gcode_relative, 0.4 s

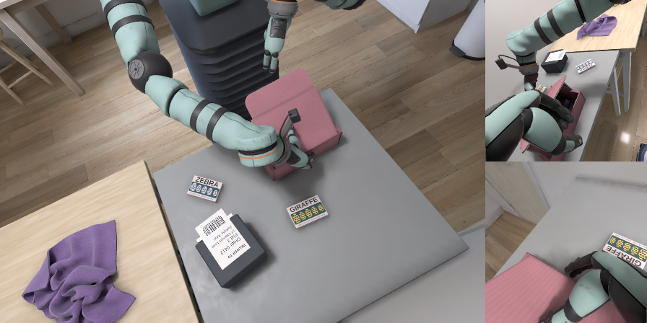R 548 -20 89, -64 53 -56, 74 22 -64, 76, tips 13 -5 105, 18 84 106, 4 84 105. L 350 -1 183, -26 -10 -96, -84 51 17, 19, tips 13 -23 105, 18 -55 105, 3 -55 105. Base. Camera 843 -227 705, -46 8 -88, 43 89 -14

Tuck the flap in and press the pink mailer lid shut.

T1 G91 G1 X0.0 Y0.0 Z0.0 A0.0 B0.0 C0.0 S74.3
T2 G91 G1 X9.4 Y-13.3 Z5.2 A-4.1 B9.7 C5.9 S19.5
